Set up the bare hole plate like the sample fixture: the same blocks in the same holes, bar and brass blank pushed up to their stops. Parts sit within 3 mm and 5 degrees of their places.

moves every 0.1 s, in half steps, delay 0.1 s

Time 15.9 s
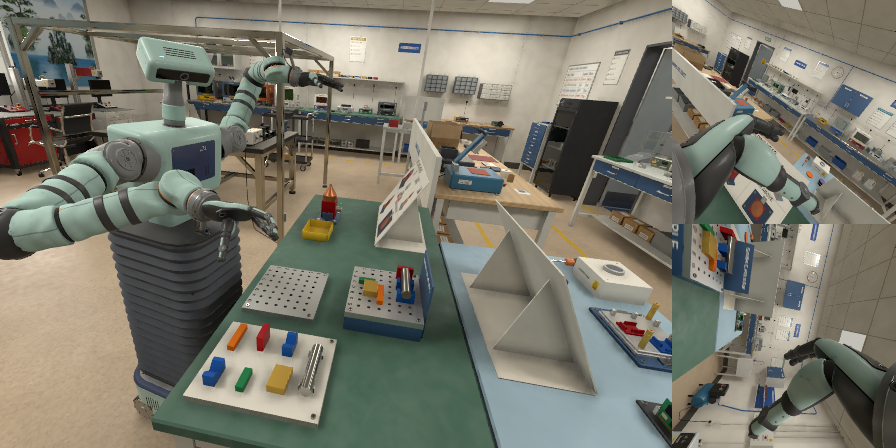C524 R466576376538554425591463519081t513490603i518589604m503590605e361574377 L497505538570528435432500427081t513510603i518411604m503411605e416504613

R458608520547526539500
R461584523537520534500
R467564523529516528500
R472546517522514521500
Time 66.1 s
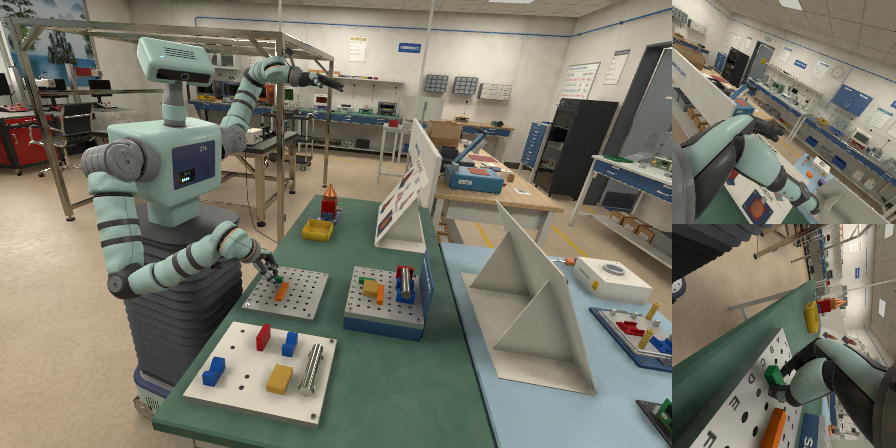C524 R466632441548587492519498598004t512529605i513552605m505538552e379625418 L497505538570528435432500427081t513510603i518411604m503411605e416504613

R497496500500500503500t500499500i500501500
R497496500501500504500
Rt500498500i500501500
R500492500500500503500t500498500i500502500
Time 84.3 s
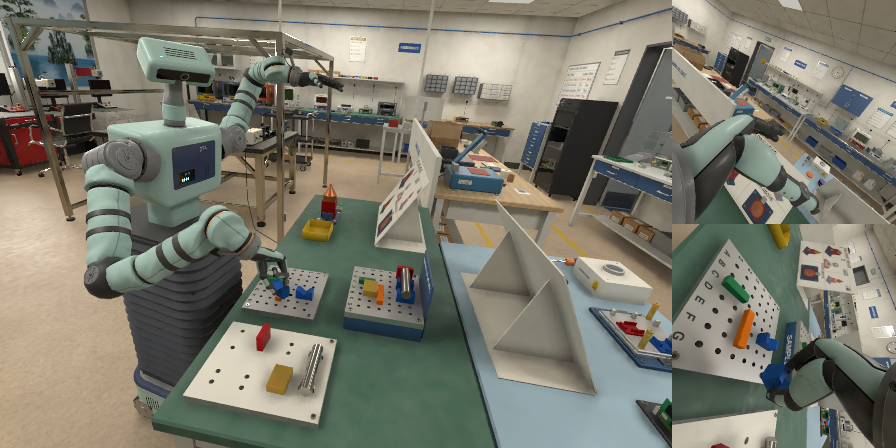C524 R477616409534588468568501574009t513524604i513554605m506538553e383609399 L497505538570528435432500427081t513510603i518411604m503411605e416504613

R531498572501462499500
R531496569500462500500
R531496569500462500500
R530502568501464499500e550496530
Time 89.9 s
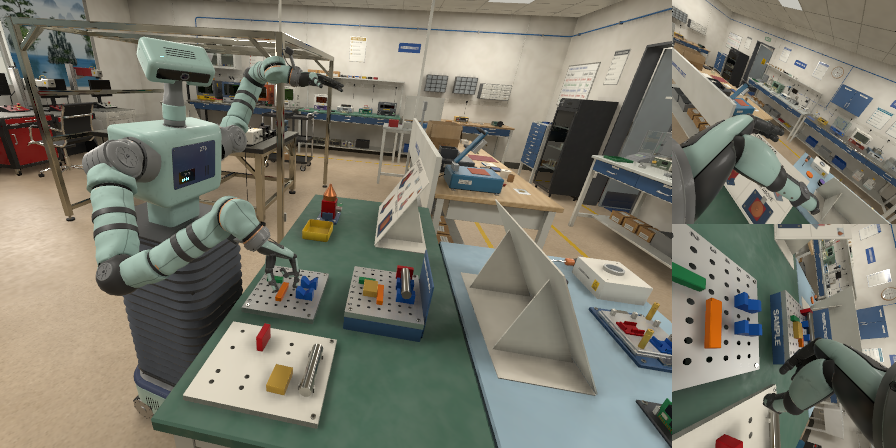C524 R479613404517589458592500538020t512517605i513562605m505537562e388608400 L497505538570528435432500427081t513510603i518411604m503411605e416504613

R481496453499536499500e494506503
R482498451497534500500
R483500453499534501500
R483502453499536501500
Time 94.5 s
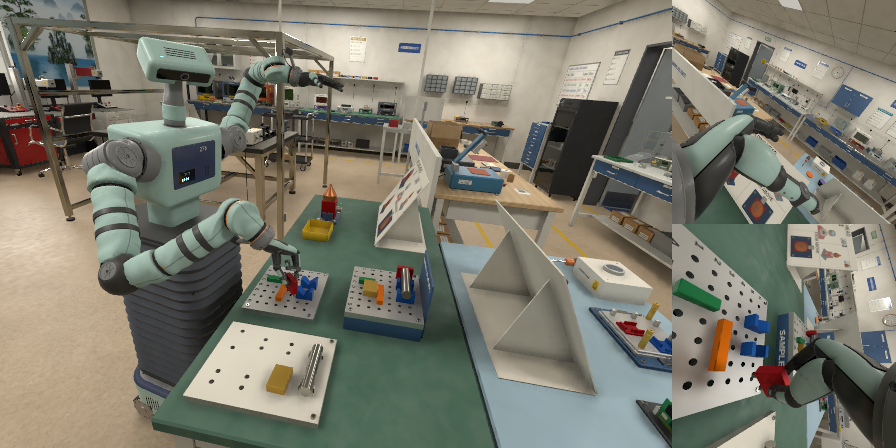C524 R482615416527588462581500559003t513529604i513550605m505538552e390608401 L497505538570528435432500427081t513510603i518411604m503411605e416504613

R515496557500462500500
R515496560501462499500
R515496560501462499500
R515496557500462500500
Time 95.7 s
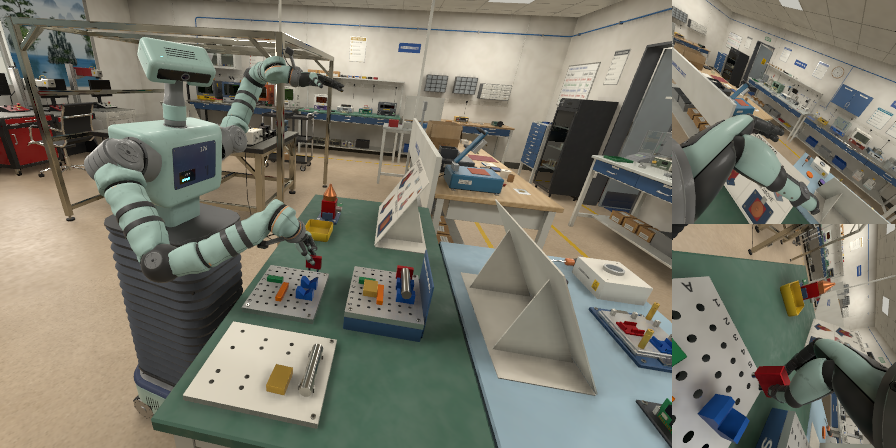C524 R493621450546589492517500599003t513529604i513550605m505538552e406606411 L497506538570528435432500427081t513510603i518411604m503411605e416504613

R497508500
R497502500
hold
hold
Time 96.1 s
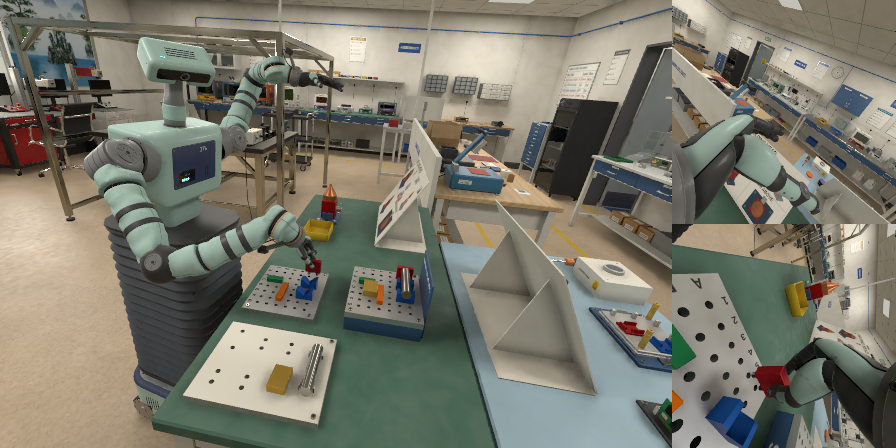C524 R493624450546588492516500599003t513529604i513550605m505538552e405607412 L497505538570528435432500427081t513510603i518411604m503411605e416504613

Rt502511497
hold
R497498497
hold
hold
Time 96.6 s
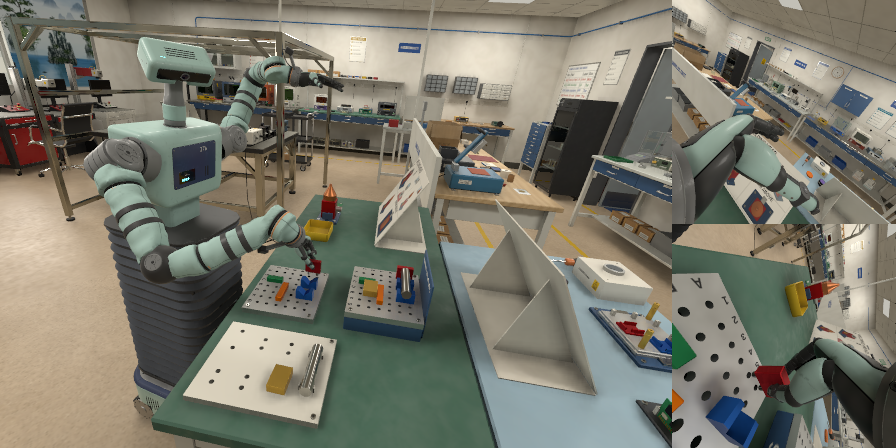C524 R493624450546588492516500599003t513529604i513550605m505538552e405607412 L497505538570528435432500427081t513510603i518411604m503411605e416504613

hold
R497498500501498499500
R499502499503496500500
R500506500503494500500
R500506500
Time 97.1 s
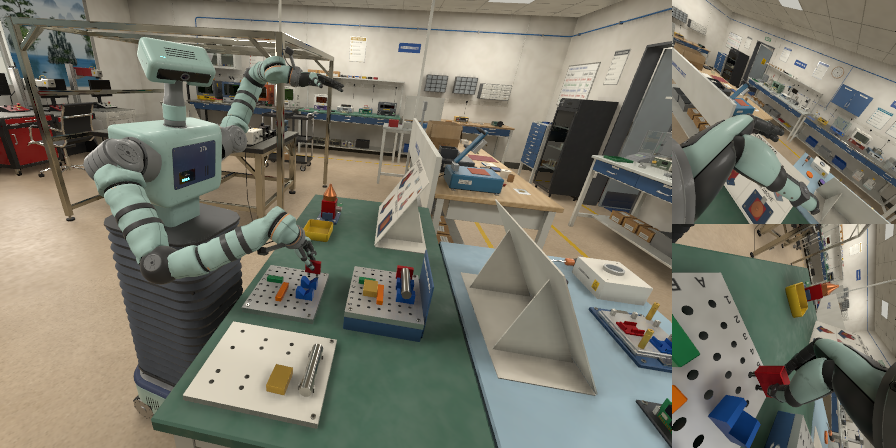C524 R493625450546589494515499599003t513529605i513550605m505538552e405607412 L497505538570528435432500427081t513510603i518411604m503411605e416504613

R499508499500500500500
R497508500
R497508500
R497506500
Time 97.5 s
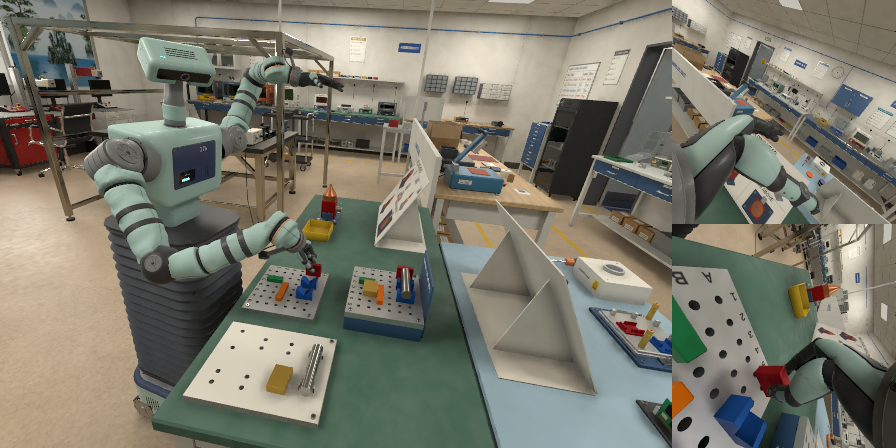C524 R493627450546589495514498599003t513529605i513550605m505538552e405608413 L497506538570528435432500427081t513510603i518411604m503411605e416504613

R497504500
R497502500
hold
hold
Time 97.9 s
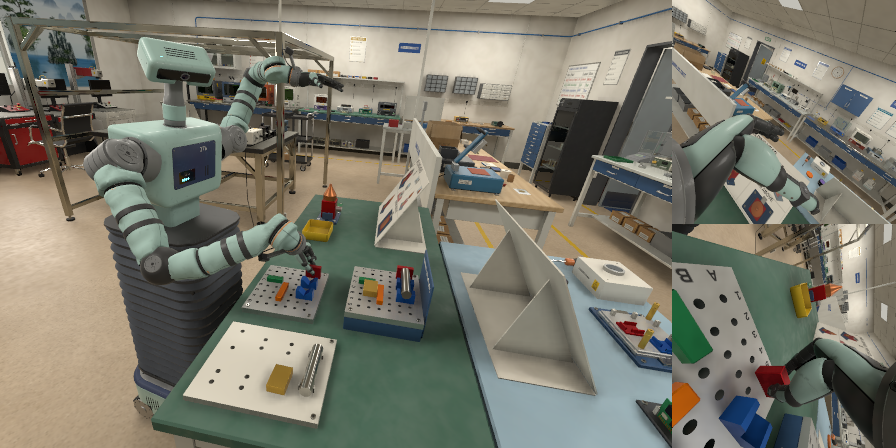C524 R493628450546589495514498599003t513529604i513550605m505538552e404609413 L497505538570528435432500427081t513510603i518411604m503411605e416504613

R497498500500500503500t501506498i501494498
Rt500501500i500499500
R500498500500500503500t500499500i500501500
R500496500501500504500t500498500i500501500
Rt500498500i500502500
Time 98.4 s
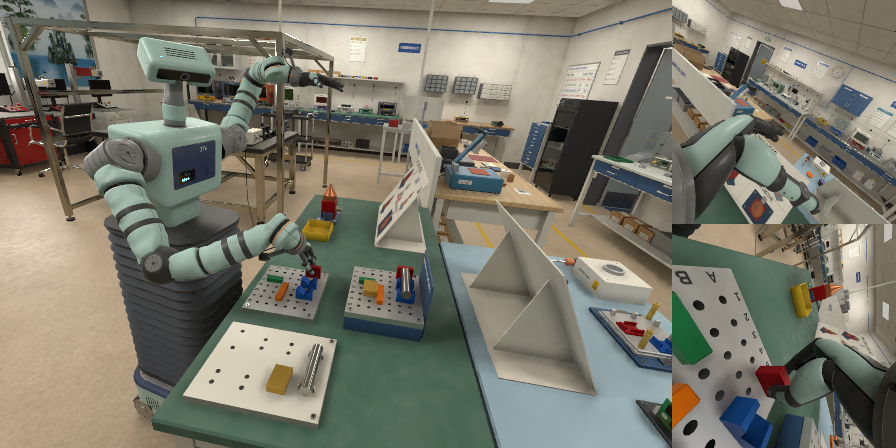C524 R493629450544589495514499599005t513528605i513552606m505538552e405608413 L497506538570528435432500427081t513510603i518411604m503411605e416504613

R499492499500500503500t501498500i500503500
R497482500t501492500i500507500m500500502
R497472500t500488500i500512500m500498504
R497456494500506500500t500485500i500514500m500500505
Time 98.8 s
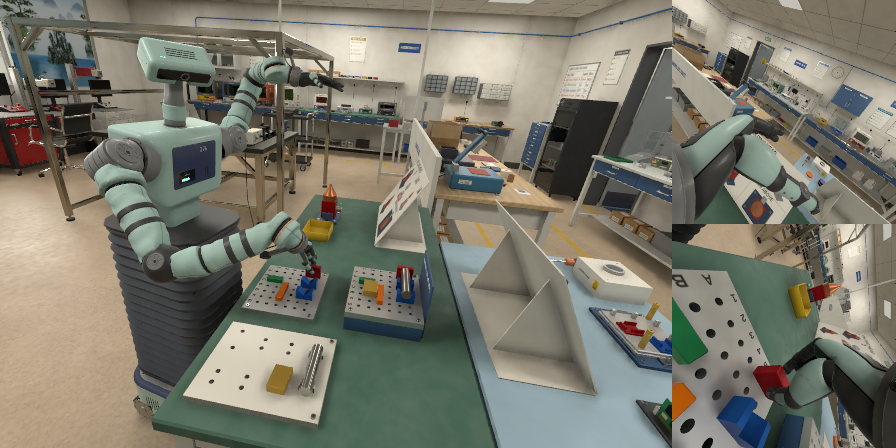C524 R493627450542591495514499599010t513524605i513555606m505538553e406607412 L497506538570528435432500427081t513510603i518411604m503411605e416504613

R499446484499514499500m500500505
R501450469500524497500m500500505e496488484
R502460452500532497500t500497500m500499504e489494483
R502476441499536499500m500499503e485496481
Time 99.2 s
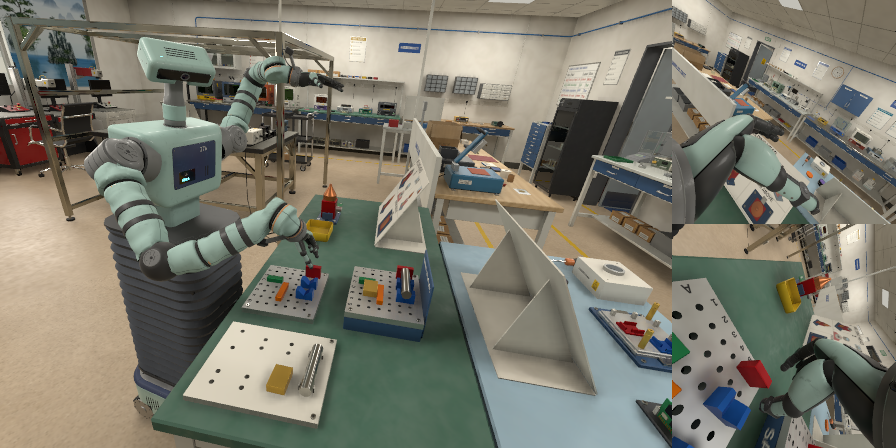C524 R493617446542590491524499597030t513510605i513569606m505537559e406603409 L497505538570528435432500427081t513510603i518411604m503411605e416504613

R504490434499536499500m500500502
R505496432499536496500
R503496432497536497500
R503498432497536497500
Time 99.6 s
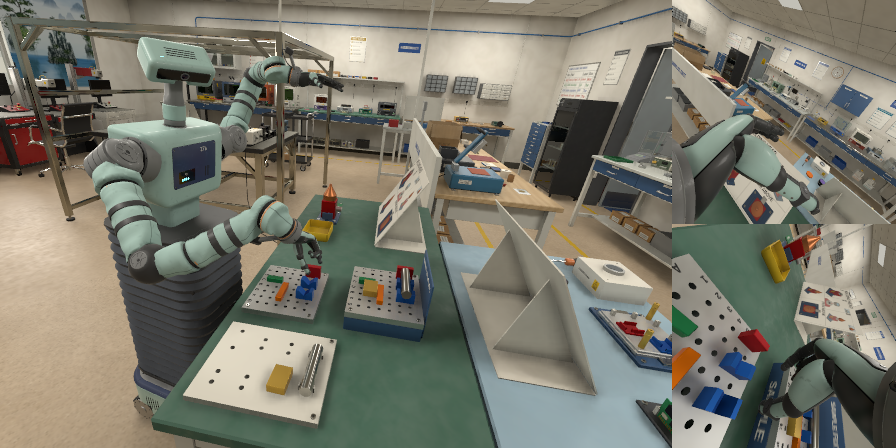C524 R495615431540589479550498587032t513509605i513569606m505537562e402603405 L497505538570528435432500427081t513510603i518411604m503411605e416504613

R504496434497536497500
R505496435496536498500
R504498434496536498500
R504498434497536497500e497502500
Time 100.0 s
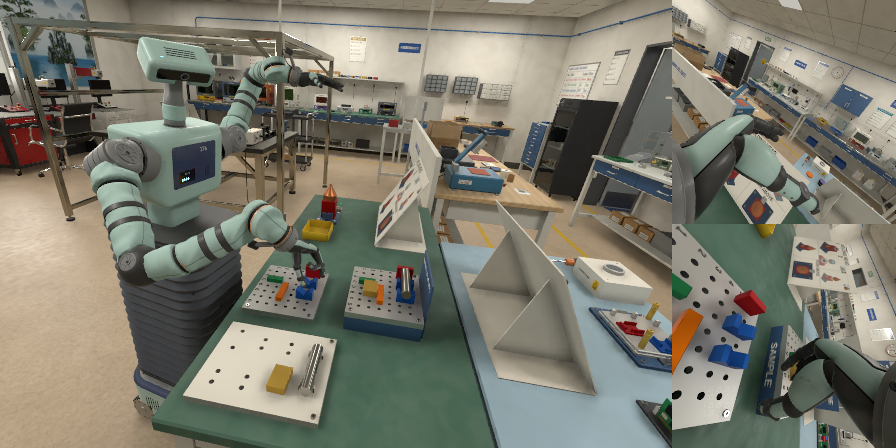C524 R495614416533588467572499570032t513509605i513569606m505537562e399602402 L497505538570528435432500427081t513510603i518411604m503411605e416504613

R505498432499536499500
R505496435497536500500
R505496435496538498500
R505498435496538498500
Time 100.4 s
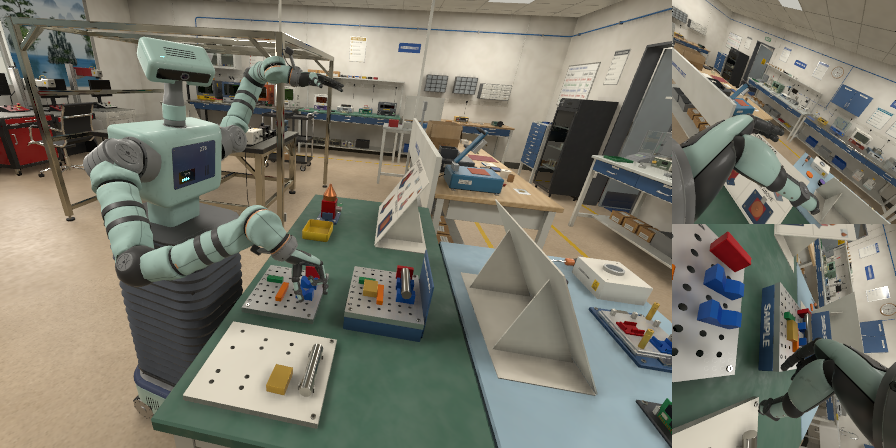C524 R496614400523588458588499548032t513509605i513569606m505537562e399602401 L497505538570528435432500427081t513510603i518411604m503411605e416504613

R505496432496536498500
R505496432496536498500
R507498434497536500500
R507498434497536500500
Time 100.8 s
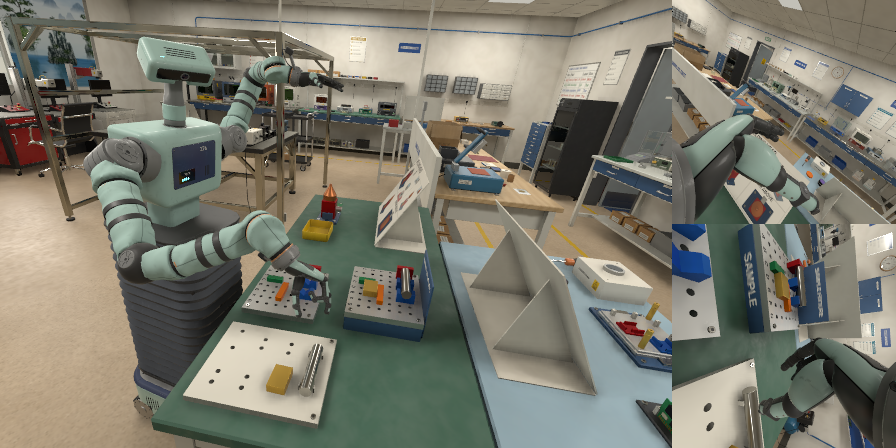C524 R497615385511587451598499521032t513509605i513569606m505537562e401600401 L497505538570528435432500427081t513510603i518411604m503411605e416504613

R505500435494536500500
R505510441494534500500
R505522449496532501500
R503526468497522500500
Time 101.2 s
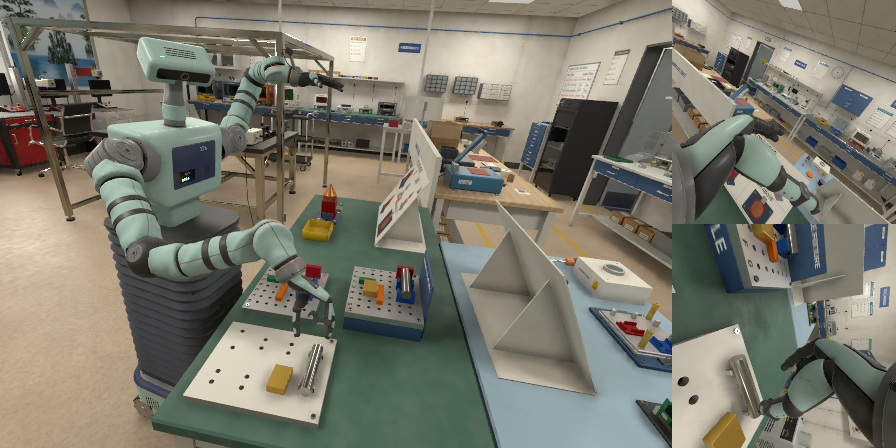C524 R498616370497586448600500494032t513509605i513569606m505537562e406596402 L497505538570528435432500427081t513510603i518411604m503411605e416504613

R501526486499510499500
R499520499
R499510501
R499502501499500501500
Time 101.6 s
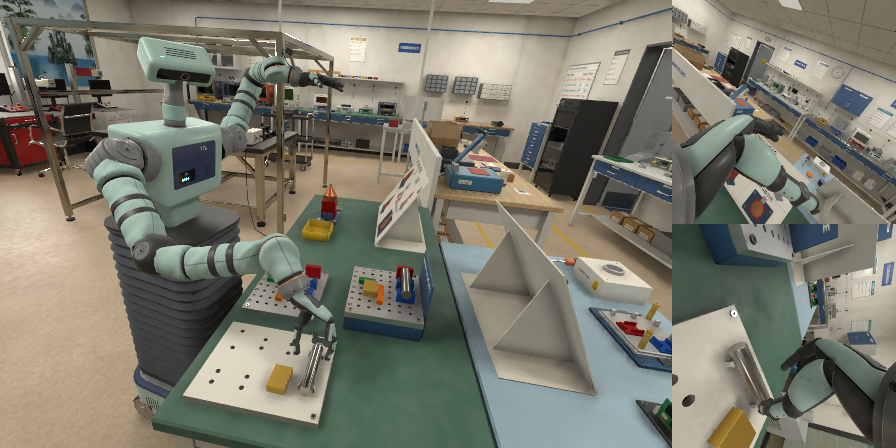C524 R499622365492585448599499483032t513509605i513569606m505537562e408596403 L497505538570528435432500427081t513510603i518411604m503411605e416504613

hold
hold
hold
R497504500t500502500i500497500
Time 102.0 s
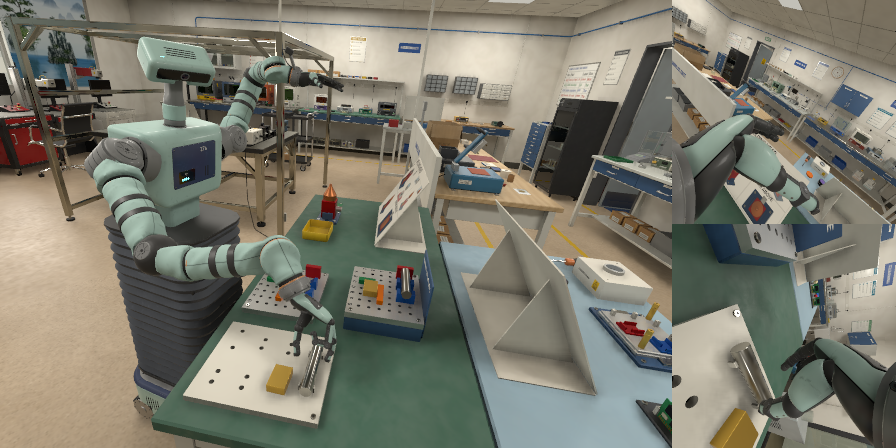C524 R499623366491585448599500483032t513509605i513569606m505537562e408596404 L497505538570528435432500427081t513510603i518411604m503411605e416504613

R497512500t500504500i500495500
R499520501
R499524501t500504500i500495500
R499524501t500504500i500494500
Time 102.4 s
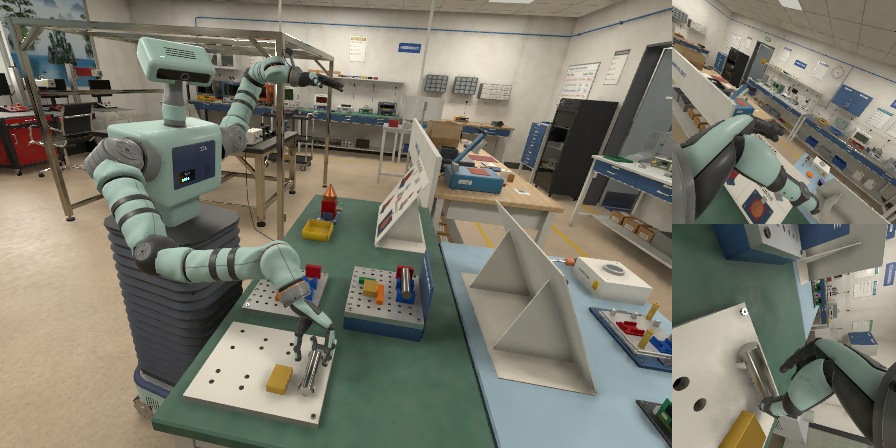C524 R499627365491585448599500483026t513512605i513565606m505537562e408596404 L497505538570528435432500427081t513510603i518411604m503411605e416504613

R497520503t500504500i500494500
R497514503t500505500i500494500
R497508500t500505500i500494500
Rt500505500i500494500
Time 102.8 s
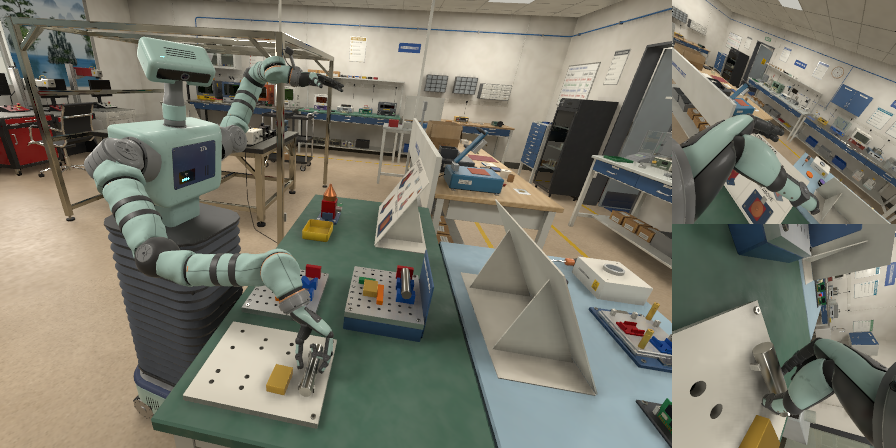C524 R499631366491585448599500483018t513517605i513558606m505537562e408598405 L497505538570528435432500427081t513510603i518411604m503411605e416504613

Rt499505500
Rt499506500i499500500
Rt500503499i500500499
Rt501511497i502486496m500500499
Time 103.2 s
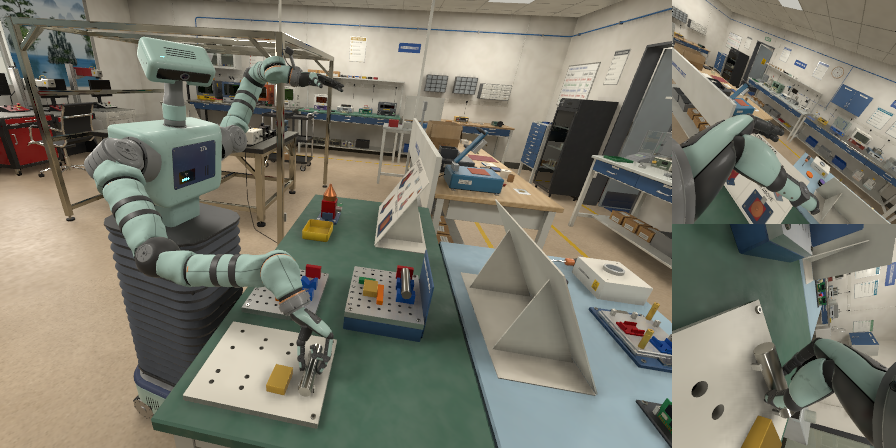C524 R499631366491585448599500483012t513521605i513555606m505537562e408598405 L497505538570528435432500427081t513510603i518411604m503411605e416504613

Rt502521493i504475491m500500497
R499496501t503529488i506469485
Rm500500497
Ri503470485m500500497
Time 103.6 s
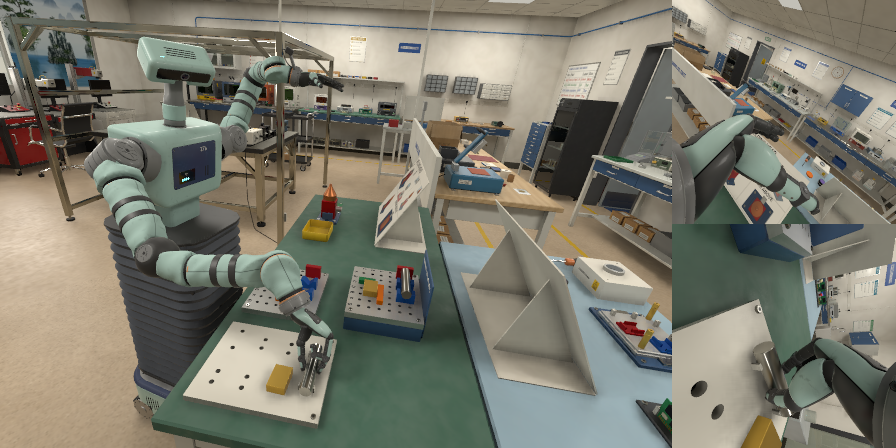C524 R499632365491585448599500483009t513523604i514553606m505537560e408598405 L497505538570528435432500427081t513510603i518411604m503411605e416504613

R497490503
R499482501m500500497
R499472501
R497462503
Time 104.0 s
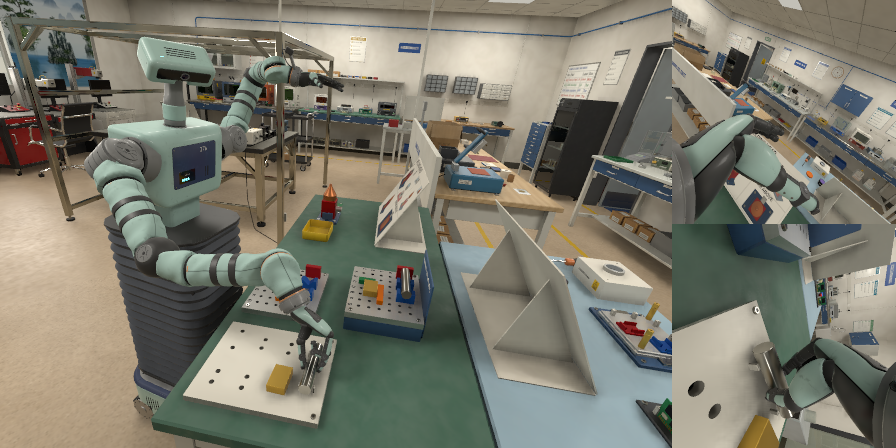C524 R499630365491585448599500483009t513523604i514553606m505537556e408598405 L497505538570528435432500427081t513510603i518411604m503411605e416504613

R495446507m500500498
R495434518
R491442546
R489456576m500501498
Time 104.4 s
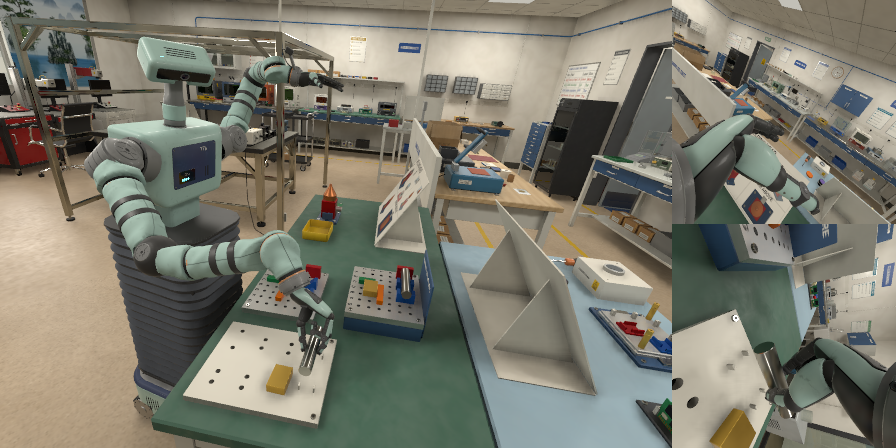C524 R498619368491585448599500483009t513523604i514553606m506537554e408596404 L497505538570528435432500427081t513510603i518411604m503411605e416504613

R486474597500500500500
R486488606
R485494607
R483496608
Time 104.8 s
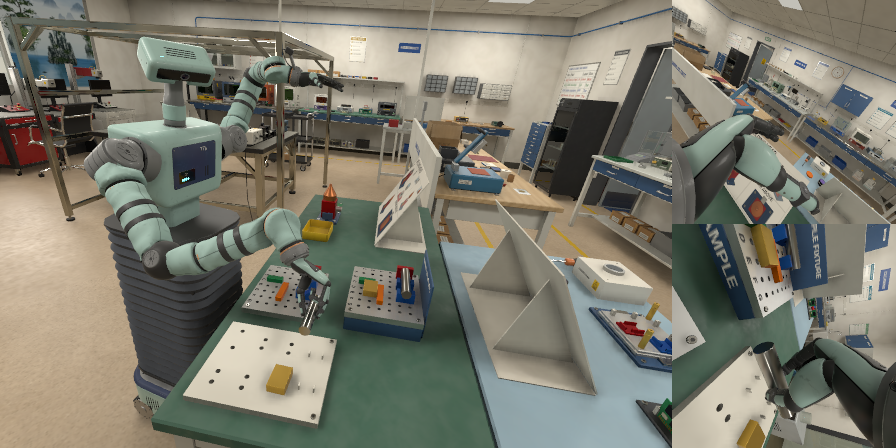C524 R496615389492585448599499484010t513523604i514552606m506538553e408603410 L497505538570528435432500427081t513510603i518411604m503411605e416504613

R483498608
R485496610e512526557
R485496607
R485498601e511514553
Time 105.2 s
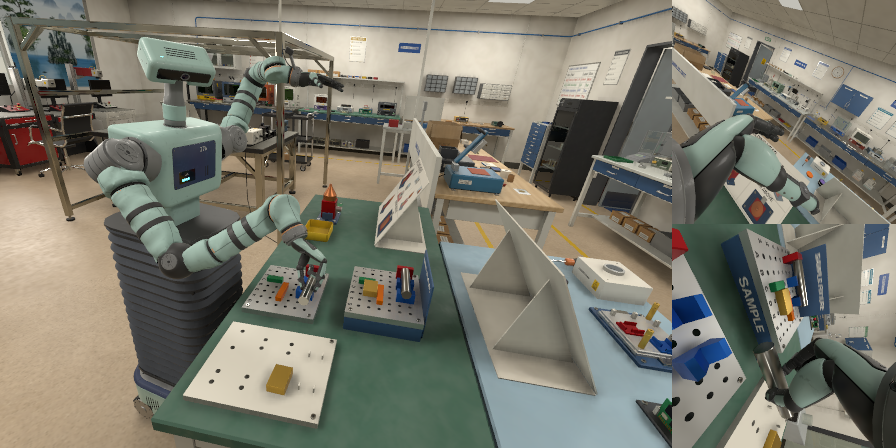C524 R493615413492585448599499484010t513523604i514552606m506538553e410610422 L497506538570528435432500427081t513510603i518411604m503411605e416504613

R487500589e510504532
R487506572e509498513
R493518545e503500506
R496524520e496502501
